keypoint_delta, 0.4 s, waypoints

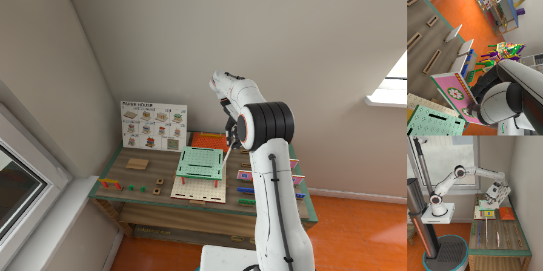R 135 605 563, -27 90 -34, 92 14 -36, 1, tips 22 56 176, 33 78 178, 10 77 178, -14 61 80, -31 59 72. Base. Camera 1615, 0 70 72, 100 0 0

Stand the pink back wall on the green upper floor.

R457502487465495552445495541t502518493i499493497m498491496r500500500l501500501 B500499500
